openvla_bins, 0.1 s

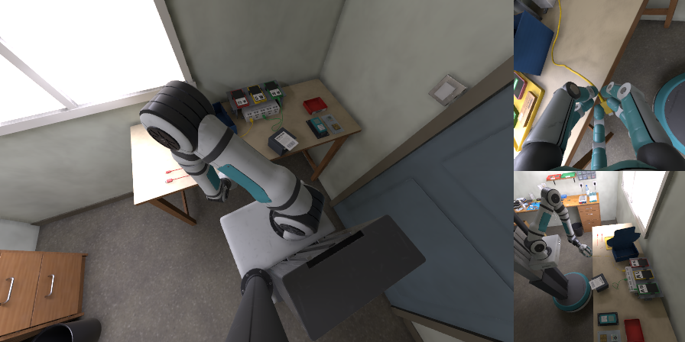R -125 11 911, 12 -30 95, -19 93 32, 23, tips 0 -17 147, 17 -5 147, 13 16 148, -12 16 148, -17 -5 147. Base. Camera 1692, 0 -46 -89

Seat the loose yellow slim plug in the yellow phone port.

130 121 124 113 130 142 12 128 128 128 128 128 128 127 128 127 129 127 127 128 128 128 128 128 128
